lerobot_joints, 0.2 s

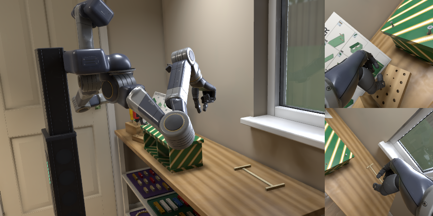R joints 71 70 -51 123 74 -99 23, 403 -260 1092, 0 0 -100, 97 26 0, 7, tips 15 31 125, 15 62 125, 6 44 74, -10 40 66, -21 39 60. L joints 86 61 -83 78 84 -60 -41, 476 441 864, 1 -1 -100, -91 42 -1, 8, tips 18 -30 106, 18 -64 108, 6 -43 74, -10 -40 66, -21 -39 59. Torso joints 590. Base. Camera -253 -1188 1330, 45 87 -20, 88 -47 -6
{"right_j1.pos": 70.7, "right_j2.pos": 70.1, "right_j3.pos": -51.3, "right_j4.pos": 123.0, "right_j5.pos": 74.3, "right_j6.pos": -99.4, "right_j7.pos": 22.8, "right_grip.pos": 7, "right_thumb_x.pos": 14.8, "right_thumb_y.pos": 31.1, "right_thumb_z.pos": 124.5, "right_index_x.pos": 15.3, "right_index_y.pos": 62.3, "right_index_z.pos": 125.2, "right_middle_x.pos": 6.4, "right_middle_y.pos": 43.6, "right_middle_z.pos": 74.1, "right_ring_x.pos": -10.3, "right_ring_y.pos": 39.9, "right_ring_z.pos": 66.5, "right_little_x.pos": -21.4, "right_little_y.pos": 39.0, "right_little_z.pos": 59.6, "left_j1.pos": 86.2, "left_j2.pos": 60.7, "left_j3.pos": -83.4, "left_j4.pos": 78.1, "left_j5.pos": 84.3, "left_j6.pos": -59.8, "left_j7.pos": -41.3, "left_grip.pos": 8, "left_thumb_x.pos": 17.7, "left_thumb_y.pos": -30.5, "left_thumb_z.pos": 106.2, "left_index_x.pos": 17.9, "left_index_y.pos": -63.5, "left_index_z.pos": 108.2, "left_middle_x.pos": 6.2, "left_middle_y.pos": -43.4, "left_middle_z.pos": 74.3, "left_ring_x.pos": -9.7, "left_ring_y.pos": -40.5, "left_ring_z.pos": 65.7, "left_little_x.pos": -21.5, "left_little_y.pos": -39.3, "left_little_z.pos": 59.4, "t1.pos": 590.1, "forward.pos": 0.0, "left.pos": 0.0, "turn_left.pos": 0.0}

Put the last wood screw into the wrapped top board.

{"right_j1.pos": 70.8, "right_j2.pos": 70.1, "right_j3.pos": -51.3, "right_j4.pos": 123.0, "right_j5.pos": 74.3, "right_j6.pos": -99.4, "right_j7.pos": 22.8, "right_grip.pos": 7, "right_thumb_x.pos": 14.5, "right_thumb_y.pos": 31.5, "right_thumb_z.pos": 124.0, "right_index_x.pos": 15.9, "right_index_y.pos": 62.0, "right_index_z.pos": 125.3, "right_middle_x.pos": 6.3, "right_middle_y.pos": 44.1, "right_middle_z.pos": 74.1, "right_ring_x.pos": -10.3, "right_ring_y.pos": 39.9, "right_ring_z.pos": 66.5, "right_little_x.pos": -20.5, "right_little_y.pos": 39.3, "right_little_z.pos": 58.8, "left_j1.pos": 82.9, "left_j2.pos": 58.3, "left_j3.pos": -81.7, "left_j4.pos": 67.3, "left_j5.pos": 86.1, "left_j6.pos": -58.6, "left_j7.pos": -50.6, "left_grip.pos": 9, "left_thumb_x.pos": 17.6, "left_thumb_y.pos": -30.1, "left_thumb_z.pos": 105.7, "left_index_x.pos": 17.9, "left_index_y.pos": -63.2, "left_index_z.pos": 108.1, "left_middle_x.pos": 6.1, "left_middle_y.pos": -43.6, "left_middle_z.pos": 73.7, "left_ring_x.pos": -9.7, "left_ring_y.pos": -40.4, "left_ring_z.pos": 65.5, "left_little_x.pos": -21.3, "left_little_y.pos": -39.4, "left_little_z.pos": 59.4, "t1.pos": 590.1, "forward.pos": 0.0, "left.pos": 0.0, "turn_left.pos": 0.0}
